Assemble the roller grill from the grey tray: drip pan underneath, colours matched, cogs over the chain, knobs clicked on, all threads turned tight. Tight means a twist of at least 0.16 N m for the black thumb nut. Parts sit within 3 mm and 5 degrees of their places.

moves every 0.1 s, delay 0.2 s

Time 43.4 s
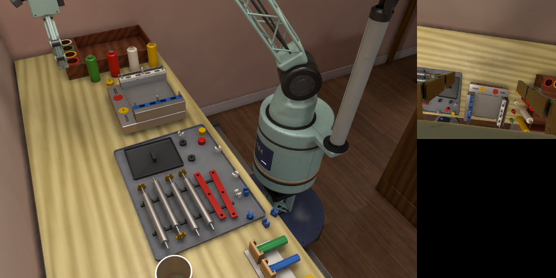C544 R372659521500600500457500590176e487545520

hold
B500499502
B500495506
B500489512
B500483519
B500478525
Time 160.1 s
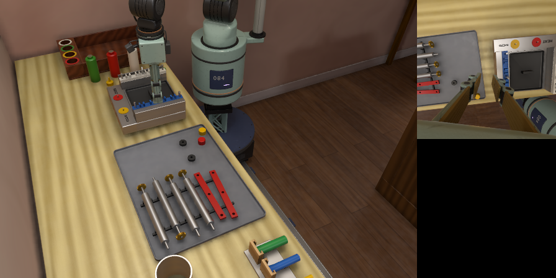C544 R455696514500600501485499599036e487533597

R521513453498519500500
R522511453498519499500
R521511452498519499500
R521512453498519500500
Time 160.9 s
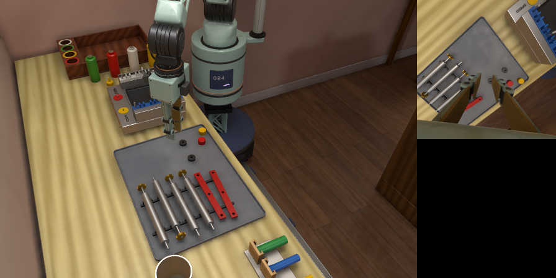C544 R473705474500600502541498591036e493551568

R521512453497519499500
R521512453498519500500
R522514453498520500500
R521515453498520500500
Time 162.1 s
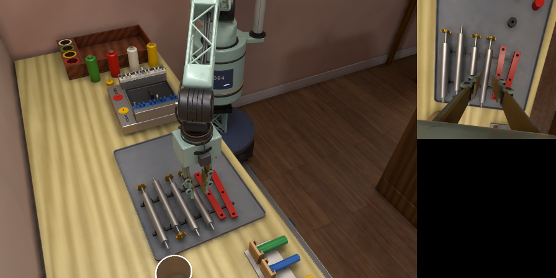C544 R494726428500600501590500543036e503588533

hold
R500500500
hold
hold
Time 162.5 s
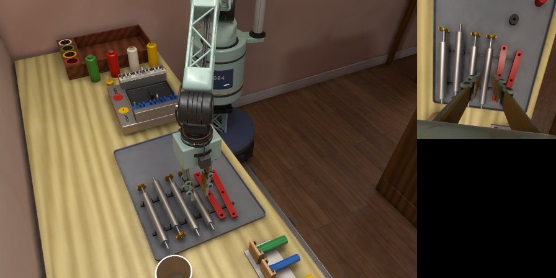C544 R494728428500600500590500543036e503589532

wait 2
R500505499500500500497
R500510498
R500515497
R500516498
R500514499
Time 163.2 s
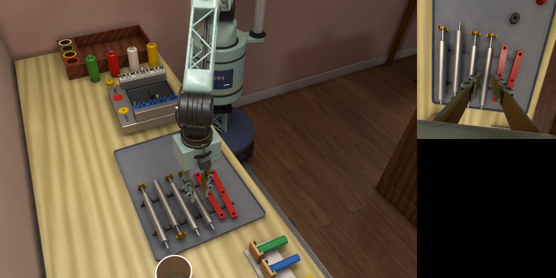C544 R494730428500600500590500543034e503590532

R500510500
R500504500
hold
hold
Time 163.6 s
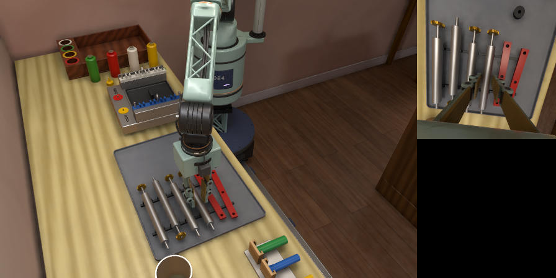C544 R494736427500600500590500543033e503593530

R500500500500500500481
hold
R500500500
hold
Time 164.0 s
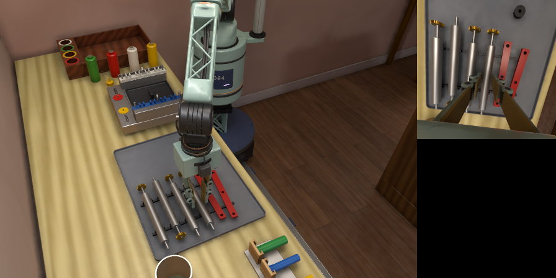C544 R494736427500600500590500543032e503593530

hold
hold
R500493500
R500484500
R500472502
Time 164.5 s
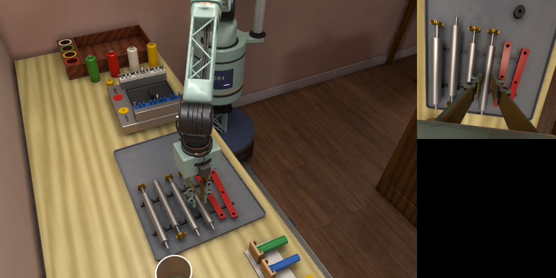C544 R494736427500600500590500543025e503593530

R499463505
R496456513
R493455523
R490463535
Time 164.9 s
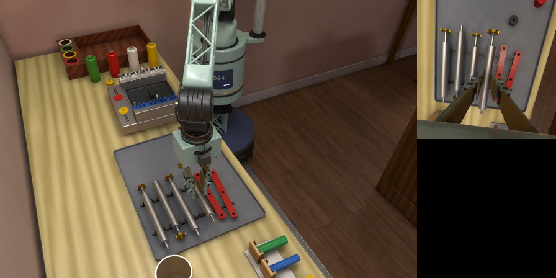C544 R493723429500600499590501543025e503587533

R488472544
R487481549502501499500
R486487552
R485491553
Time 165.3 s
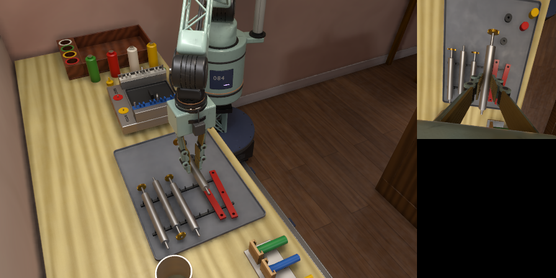C544 R489709444500600498590501543025e502570547

R485492553
R485491553
R485491553
R485491553
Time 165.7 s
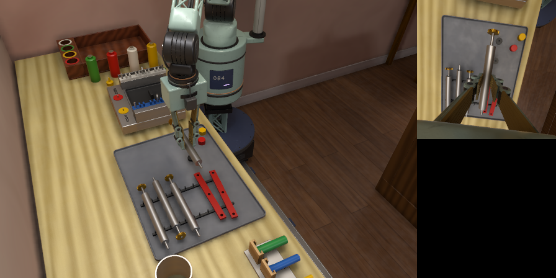C544 R483705467501600498590500543025e499555562

R485492552503501501500
R485492553
R486491553
R485491553502500500500
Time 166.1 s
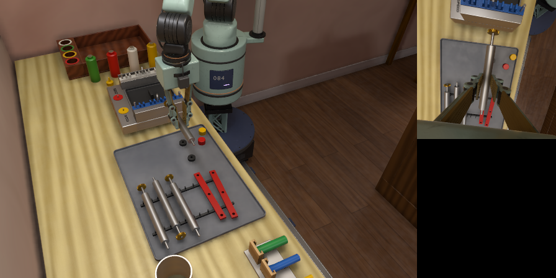C544 R477702489500600498591501542025e496543577

R485491553
R485491553502501500500
R485491552
R485491553
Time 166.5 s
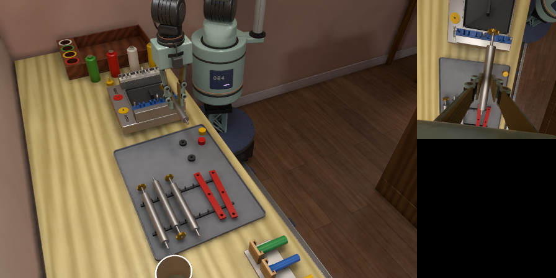C544 R471698511500600498591501542025e495533594

R485492553
R485492552
R485492552
R485491553503501501500
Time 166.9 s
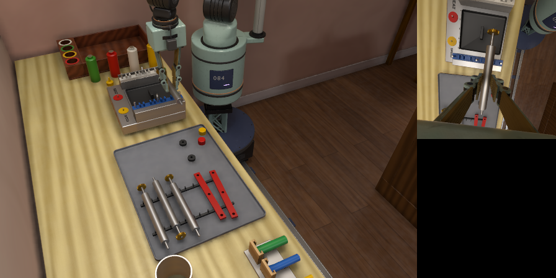C544 R465694534501600497591501541025e494526611

R485494553
R485503551
R486514547
R489526536
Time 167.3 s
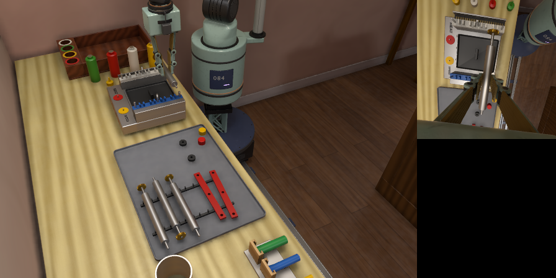C544 R459692556500600498592501540025e495520627

R493535524
R497535511
R499529504
R500520501
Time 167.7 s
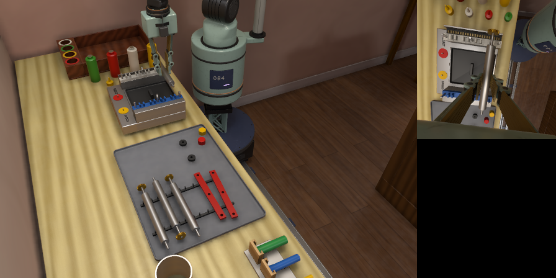C544 R455703570500600499592500540025e490521629

R500513500500500500500
R500505501
hold
hold
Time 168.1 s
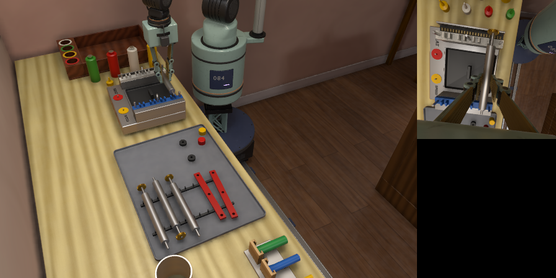C544 R455711570500600500592500540025e485524620

hold
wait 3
R500500499
R500501499
R499502499
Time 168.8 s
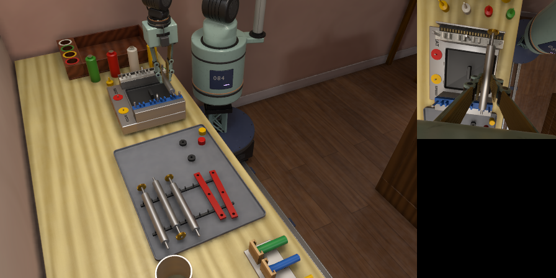C544 R454711570500600500592500540025e485524620

R499503499
R500504500
R501505500
R500504500
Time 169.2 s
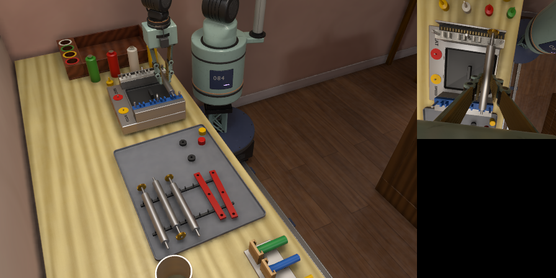C544 R454713570500600500592500540025e484525619

R500504500
R500504500
R500504500
R500503500
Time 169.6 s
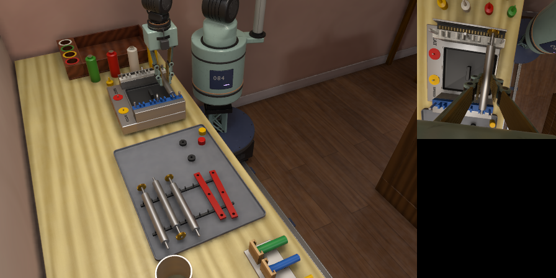C544 R454715570500600500592500540025e483526617

hold
hold
hold
R500501500500500500510
R500501500500500500507
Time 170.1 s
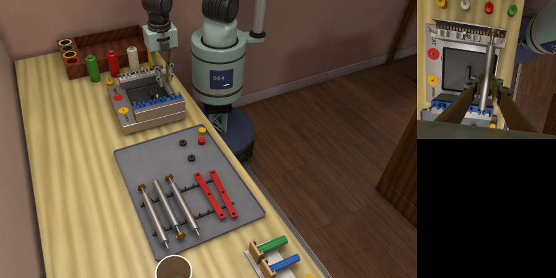C544 R454716570500600500592500540025e482526615

hold
hold
R500497500
R500491500
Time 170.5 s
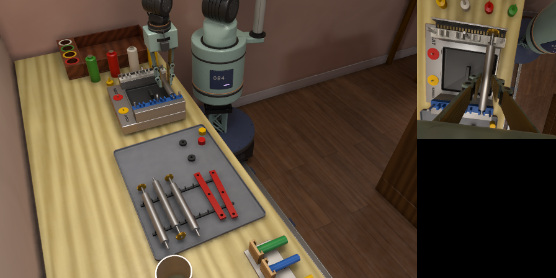C544 R454716570500600500592500540032e482526615

R500482500
R500471498
R502463493
R504460480
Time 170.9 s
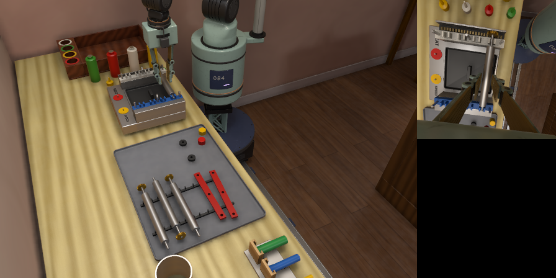C544 R454711570500600500592500540032e485525619

R506465466500500499504
R509479454
R510495447
R511506444
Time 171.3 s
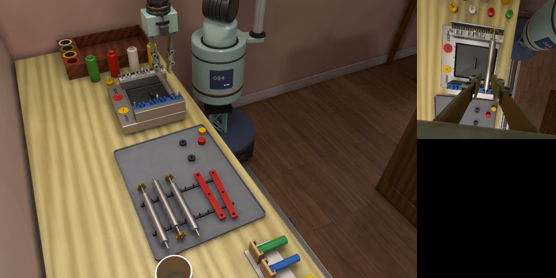C544 R456695560500600500592500540032e492520628

R511509444
R511510444499499500500
R511511444
R511511445
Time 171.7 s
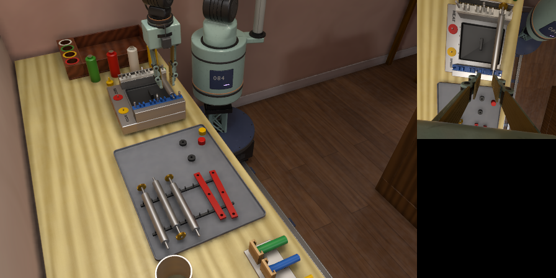C544 R461697537500600502592499540036e492525613

R511510444
R511510444
R511511444
R511511444497499499500
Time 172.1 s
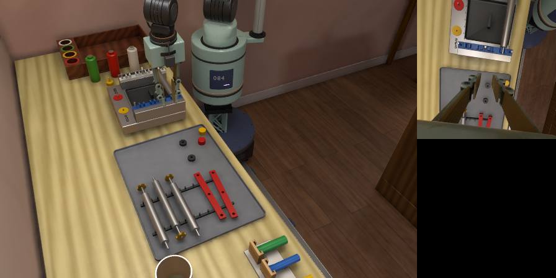C544 R465700514499600503591499541036e491533595

R511511444
R511511444
R511511444
R511511444
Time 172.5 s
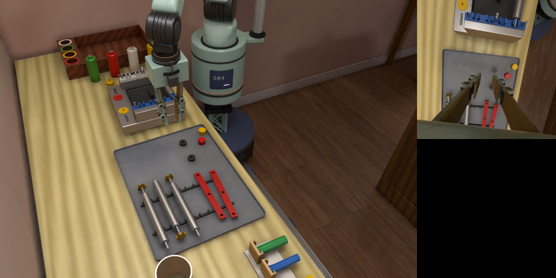C544 R469704490500600502591499541036e492543579

R511511444
R511511444
R511511444
R512511444498499500500
